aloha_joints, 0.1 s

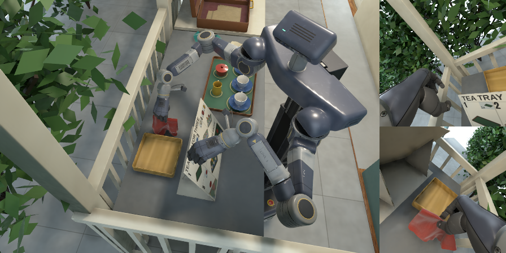R joints 66 78 -99 84 108 -53 -51, 501 -264 135, 0 0 -100, 51 86 0, 0, tips 15 38 125, 16 52 126, 6 45 63, -10 43 56, -22 41 51. L joints 47 92 -68 124 52 -87 67, 478 124 373, 30 -3 -95, -95 8 -30, 21, tips 15 -21 124, 15 -72 126, 7 -43 74, -10 -40 66, -21 -39 59. Torso joints 631. Base. Camera 669 564 1270, -20 -54 -82, -94 35 0
[0.822, 1.599, -1.186, 2.159, 0.915, -1.523, 1.170, 0.22, 0.015, -0.021, 0.124, 0.015, -0.072, 0.126, 0.007, -0.043, 0.074, -0.010, -0.040, 0.066, -0.021, -0.039, 0.059, 1.155, 1.359, -1.726, 1.463, 1.876, -0.932, -0.896, 0.00, 0.015, 0.038, 0.125, 0.016, 0.052, 0.126, 0.006, 0.045, 0.063, -0.010, 0.043, 0.056, -0.022, 0.041, 0.051, 0.631, 0.000, 0.000, 0.000]

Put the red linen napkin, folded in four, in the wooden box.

[0.822, 1.599, -1.186, 2.159, 0.916, -1.523, 1.170, 0.22, 0.015, -0.022, 0.124, 0.015, -0.072, 0.126, 0.006, -0.043, 0.073, -0.010, -0.040, 0.066, -0.022, -0.039, 0.059, 1.087, 1.328, -1.738, 1.427, 1.839, -0.891, -0.866, 0.00, 0.016, 0.052, 0.121, 0.018, 0.039, 0.121, 0.007, 0.045, 0.063, -0.011, 0.043, 0.056, -0.021, 0.041, 0.051, 0.631, 0.000, 0.000, 0.000]
